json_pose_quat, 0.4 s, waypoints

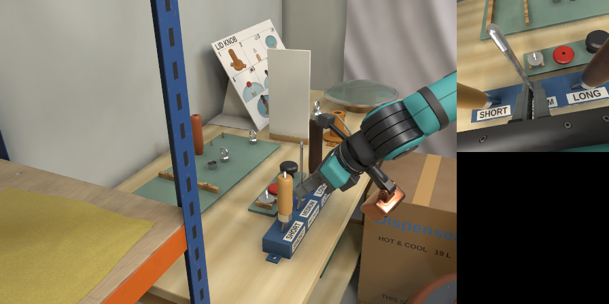R 443 266 74, 69 20 -69, 28 -96 0, 5. Camera -19 897 545, 66 -61 -44, -70 -71 -6
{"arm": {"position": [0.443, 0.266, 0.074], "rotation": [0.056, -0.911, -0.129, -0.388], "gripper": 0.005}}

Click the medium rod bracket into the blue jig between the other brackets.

{"arm": {"position": [0.443, 0.265, 0.075], "rotation": [0.054, -0.915, -0.130, -0.378], "gripper": 0.000}}
